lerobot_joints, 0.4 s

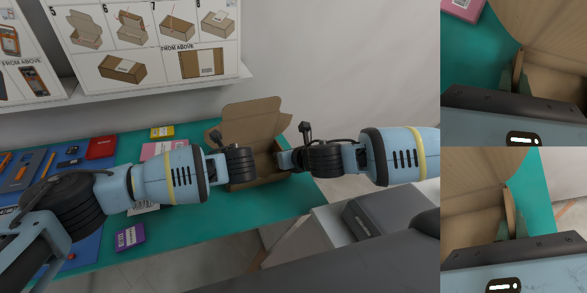R joints 118 64 -123 124 22 -51 89, 519 -298 25, 68 5 -73, 6 -100 -1, 9. L joints 95 -3 -91 87 32 -91 95, 519 -98 28, 59 3 -81, 8 -100 1, 10. Torso joints 402. Base. Head -13 49. Camera 191 -17 504, 64 -15 -75, -22 -97 0
{"right_j1.pos": 118.1, "right_j2.pos": 63.9, "right_j3.pos": -122.6, "right_j4.pos": 123.9, "right_j5.pos": 22.1, "right_j6.pos": -51.3, "right_j7.pos": 88.9, "right_grip.pos": 9, "left_j1.pos": 95.3, "left_j2.pos": -3.4, "left_j3.pos": -91.0, "left_j4.pos": 86.8, "left_j5.pos": 32.1, "left_j6.pos": -91.5, "left_j7.pos": 94.9, "left_grip.pos": 9, "t1.pos": 402.3, "forward.pos": 0.0, "left.pos": 0.0, "turn_left.pos": 0.0, "pan.pos": -12.9, "tilt.pos": 48.7}

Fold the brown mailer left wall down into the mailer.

{"right_j1.pos": 117.0, "right_j2.pos": 64.7, "right_j3.pos": -122.4, "right_j4.pos": 123.9, "right_j5.pos": 19.4, "right_j6.pos": -49.1, "right_j7.pos": 89.6, "right_grip.pos": 8, "left_j1.pos": 94.9, "left_j2.pos": -3.5, "left_j3.pos": -94.2, "left_j4.pos": 87.7, "left_j5.pos": 25.6, "left_j6.pos": -91.7, "left_j7.pos": 98.3, "left_grip.pos": 8, "t1.pos": 402.1, "forward.pos": 0.0, "left.pos": 0.0, "turn_left.pos": 0.0, "pan.pos": -12.9, "tilt.pos": 48.7}
